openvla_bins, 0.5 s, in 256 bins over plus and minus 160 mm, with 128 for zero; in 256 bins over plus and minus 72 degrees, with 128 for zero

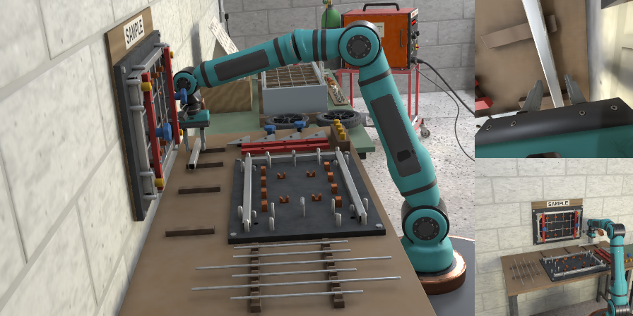R -140 -36 1954, 9 94 34, -100 7 5, 42. Camera 663, -8 -94 -34

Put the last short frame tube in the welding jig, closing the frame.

128 130 129 128 128 129 4
